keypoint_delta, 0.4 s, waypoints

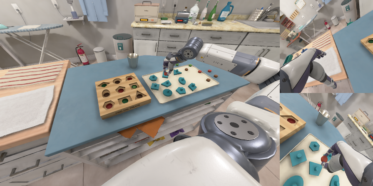R 178 362 525, -1 100 2, -39 -2 92, 10, tips 15 30 124, 15 65 125, 7 45 63, -10 42 56, -22 41 51. L -438 140 204, 0 100 0, 54 0 -84, 96, tips 15 12 123, 21 -106 124, 4 -106 125, -13 -107 122, -28 -104 102. Base. Camera 1393, 0 73 68, 100 0 0

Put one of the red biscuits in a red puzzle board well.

R398500462496500511499500489t501510497i501490497m500500500r499500500l501499500 L501500500 B500500500
